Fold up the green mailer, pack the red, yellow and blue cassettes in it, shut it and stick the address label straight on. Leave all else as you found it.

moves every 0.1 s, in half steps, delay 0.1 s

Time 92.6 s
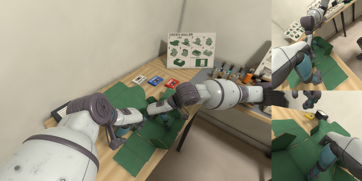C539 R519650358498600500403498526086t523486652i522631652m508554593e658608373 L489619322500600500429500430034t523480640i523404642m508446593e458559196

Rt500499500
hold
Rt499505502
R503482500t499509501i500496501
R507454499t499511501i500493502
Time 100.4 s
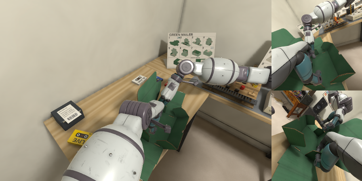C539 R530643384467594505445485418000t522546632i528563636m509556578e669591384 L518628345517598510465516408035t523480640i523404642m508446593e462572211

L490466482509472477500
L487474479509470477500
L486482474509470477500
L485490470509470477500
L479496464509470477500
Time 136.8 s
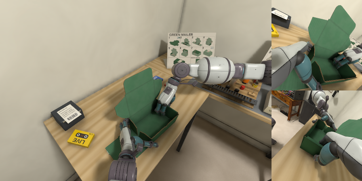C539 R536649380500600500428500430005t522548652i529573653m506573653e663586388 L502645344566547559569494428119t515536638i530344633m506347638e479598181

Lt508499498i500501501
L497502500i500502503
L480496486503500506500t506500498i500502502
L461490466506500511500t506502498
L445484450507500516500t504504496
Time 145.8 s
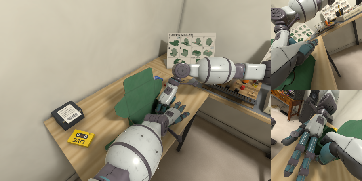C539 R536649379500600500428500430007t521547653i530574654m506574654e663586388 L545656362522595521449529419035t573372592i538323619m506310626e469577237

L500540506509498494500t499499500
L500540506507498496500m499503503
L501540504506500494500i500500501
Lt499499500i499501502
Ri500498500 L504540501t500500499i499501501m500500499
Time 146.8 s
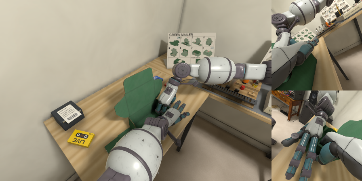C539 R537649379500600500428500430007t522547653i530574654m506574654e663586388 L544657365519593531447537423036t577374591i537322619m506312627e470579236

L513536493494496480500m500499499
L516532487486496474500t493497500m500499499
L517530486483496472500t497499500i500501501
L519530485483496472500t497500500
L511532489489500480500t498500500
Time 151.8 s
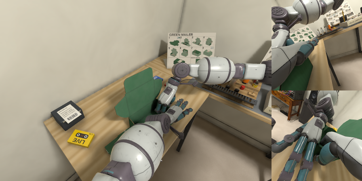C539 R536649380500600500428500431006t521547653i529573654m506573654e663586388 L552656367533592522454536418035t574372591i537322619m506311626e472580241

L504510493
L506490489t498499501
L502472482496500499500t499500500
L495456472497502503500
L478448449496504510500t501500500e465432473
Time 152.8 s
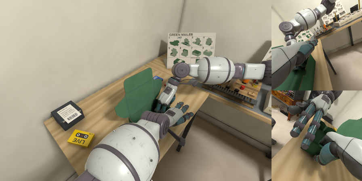C539 R536649380500600500428500430006t522547652i529573654m506573654e663586388 L539639345521597515446524419035t572372592i537322619m506311626e460560226

L411474436499512504500e487474412
L403480447499512504500e494490417
L396484457499510504500e498498426
L391486461500510506500e500498435
L390486462500510506500e502498445
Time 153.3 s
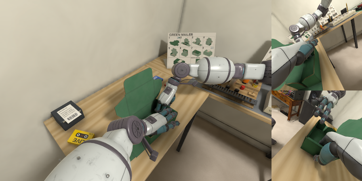C539 R536649380500600500428500430006t522547652i529573654m506573654e663586388 L515633331518597514438522425035t572372592i537322619m506311626e457554204

L391488461499510504500e503496452
L391488461497510506500e503494460
L391486464499510507500e502490467
L396488465500510506500e500490475
L404490468500510506500e500490480
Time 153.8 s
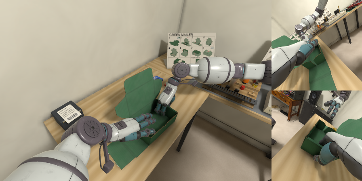C539 R536649380500600500428500430006t522547652i529573654m506573654e663586388 L487628321515598513430519431035t572372592i537322619m506311626e458553191

L425490475
L448494484499504504500
L475500491
hold
L499500501
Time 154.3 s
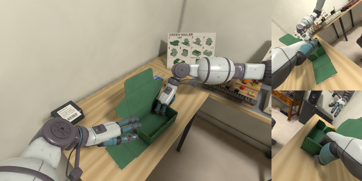C539 R536649380500600500428500430006t522547652i529573654m506573654e663586388 L473627315513598512426518435035t572372592i537322619m506311626e458552188

hold
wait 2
Rt500506499m501499500 Lt504502501i499502502m500501501
Lt521520512i495512513m499522517
Lt526553534i489527523m499587526
Lt504588553i488538528m502625488
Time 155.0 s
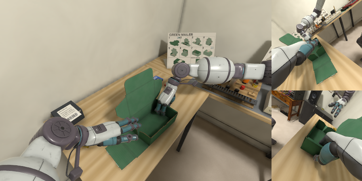C539 R536649380500600500428500430006t521547653i529573654m506574655e663586388 L473626316512599512426517435035t579376594i536325623m506315631e458552188

Lt454609551i490536521m503606453
Lt426595530m505551446
Lt444555509
Lt467526497i499501500m500503491
Lt488510497m500500494
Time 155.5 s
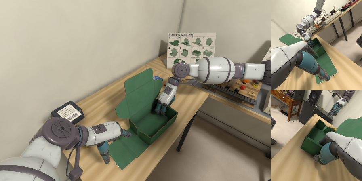C539 R536649380500600500428500430006t521547653i529573654m506574655e663586388 L473626316512599512426517435074t534504655i522373654m508445599e458552188

hold
hold
Lm500500499
R500502500501500499500t500503499i500497499m500499500 L500504500t499498500i499503500
R499500499503500497500t500501500i500499500m500499500 L501512501t499494501i499507500
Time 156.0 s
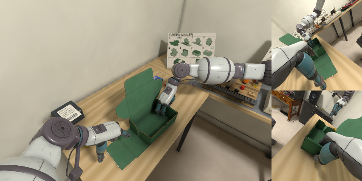C539 R536649380500600500428500430006t521547653i529573654m506574655e663586388 L473626316512599512426517435083t522514652i522375654m508446593e458552188

R497498497504500496500t500499500i500501500m500501500 L504522501501498499500t500491501i500509500
R496496496504502496500 L506530503t500490501i500508499
R496494496506502494500t500499500i500501500m500502500 L503534503501496499500t500490500i500508499
R497494497506500494500t500499500i500501500 L501536504t500489500i500509500e503512506
R497496497506500494500t500496500i500504500m500504500 L503540503t500489500i500510496
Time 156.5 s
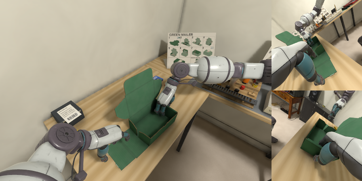C539 R536648379504600504428506431010t521545653i529575655m506575655e662585389 L474633316513598513428518433062t522500653i521389654m508446593e458555189

R497496497504500496500t500489500i500508500m500507500 L500540503500498500500t500490500i501511491
R496496496504500496500t500487500i500511500m500510500 L496540501t500490495i500505494
R496496496t500486500i500512500m500511500 L496532501499500501500t501489488i501504492
R496500493t500488500i501512500m500511500 L497528500499500501500t501492494i500503499m500500499
R497502494t500490500m499509500 L496522501t499505504i500500499
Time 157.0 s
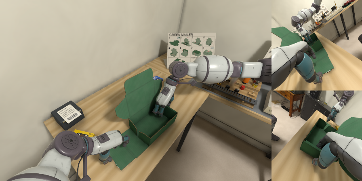C539 R535647378507599508428511431036t521531653i529588655m506587655e659584390 L473643317513598512428518433038t523482646i522402645m508446593e459560191

R496502496t500494500m499504500 L497518500t499506507i501501497
R494500494i500501500 L500514500499500501500t500501498
R494500494i500499500 L500514500t501492491i500501500e499498507
R494500494 L500512503t500487494i500507500m500500498
R496502496 L500512503t500499496i500500499m500500501
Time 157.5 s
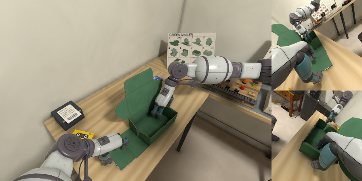C539 R534647377507599507428510431050t521523653i530593655m505593655e658585390 L473647317512599512428517432036t523481645i523404643m508446592e460561192

R497508497 L501512501t500500499i500500499m500500501
R499512499 L501512499499500501500t500498499i500502499m500500499
R499514499 L500512500t501501496i500498499m500500501
R500516500 L501512501t500499500i500501499m500500499
R501518501i500502501 L501512501t500504499i499496500m500500501
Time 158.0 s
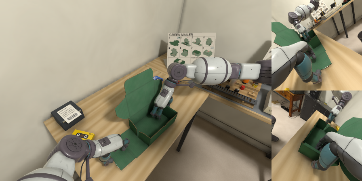C539 R533648376507600507428510431048t521523653i530591654m505592655e657586389 L473650317511599511428516432031t523478641i523406642m508446592e460562193

R503518503 L501510501t501503499i500498500
R503518503i500504501m501502500 L500512503500500500500t501503498
Ri500505501 Lt502503499
Lt502503500
R503518503i500506501m500502500
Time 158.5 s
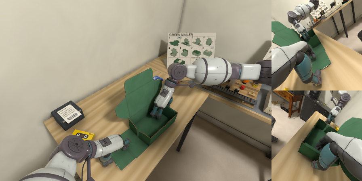C539 R533648376506600506428508431048t521523653i530590654m506593654e657586389 L473651317511599511428515432034t522479638i523404642m508446593e460563194

Ri500507501 L501506504t502503501
L507506510
Ri500507501 L511506517
Ri500508502 L514508517
L511502514504500493500t501501502
Ri501509502 L507492507514500483500e509522486
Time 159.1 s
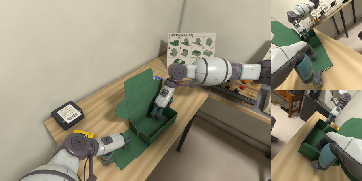C539 R533648376506600506428508431049t521523653i529590654m506594654e657586389 L474651319510599511428515432037t524483639i523404642m508446593e460563195

Ri501510502m500499501 L503482503524500473500t500497501e514536472
Ri501511501m500499500 L499474501529500469500t500495500e519544468
Ri501512501 L500466503529500469500t499493499e520544472
L503460506529500469500t499492498e521546479
Ri500513502 L503466506523500478500t498493497e521544482
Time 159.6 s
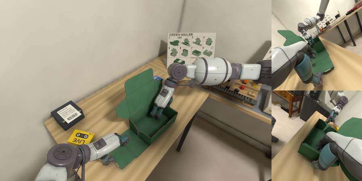C539 R533648376506600506428509431048t521523653i530590654m506593654e658586389 L475645319529592528433540437039t525484642i523404642m508446593e463570189

L497480500507500493500e510522487
L490498496490500510500e496490496
Rt501501500i500510501 L486520491479500521500t499498499
L487538493476500527500
Ri499509501 L496550499473500527500t501502501
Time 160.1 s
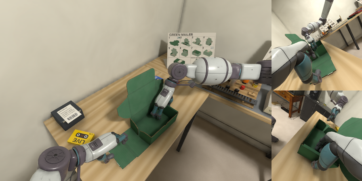C539 R533648376506600506428508431051t521522653i530594655m506593654e658586389 L474641318530591529434541438032t523477639i523404642m508446593e464572187

L503546506476500524500t501503501
L507532510483500520500
L504520507490500513500
Ri499509500 L500512503494500506500e494488511
hold
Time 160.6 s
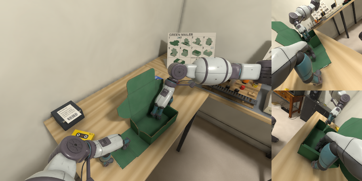C539 R533648376506600506428508431051t521522653i530594655m506593654e657586389 L473651318511599512428516432034t523479639i523404642m508446593e461567193

Lt500502501
Rt500501500i500508501
L501508504
L508506511
L514506517t500503502
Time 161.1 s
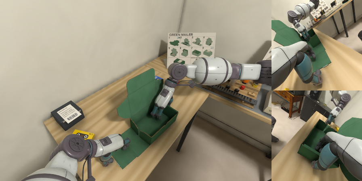C539 R533648376506600506428508431051t521522653i530594654m506593654e657586389 L473651318510599511428515432034t523479639i523404642m508446593e461566194

Rt500502499 L514506517
L514506514t500502502
L511508511
Rt500502500i500507502 L511510511t500499501
Ri500503501 L510510510t500497500
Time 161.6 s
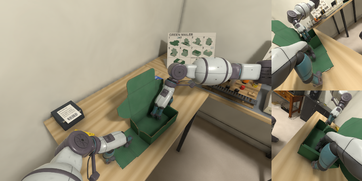C539 R533648376506600506428508431051t521522653i530593654m506593654e657586389 L476650321510599510428514432039t523484641i523404642m508446593e461566196

Rt500506500i500498500m500499500 L508510509501502496500t499496499
Lt499494498
Rm500498500
Rt500505499 Lt499493498
Lt499493497
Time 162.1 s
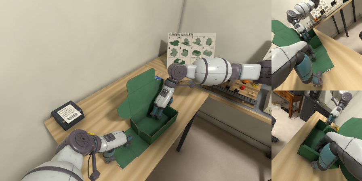C539 R533648376506600506428508431050t521521653i530592654m506592654e657586389 L476650321509599510428514432039t523484641i523404642m508446593e460566196

Rt500504500m500501500 L507508507504502493500t499492497
Ri500501501 L504498504510500487500
Rt500506500 L501488501517500480500t499493497
Rt501508499 L500478500524500473500e516534470
L501470501529502469500e519538473
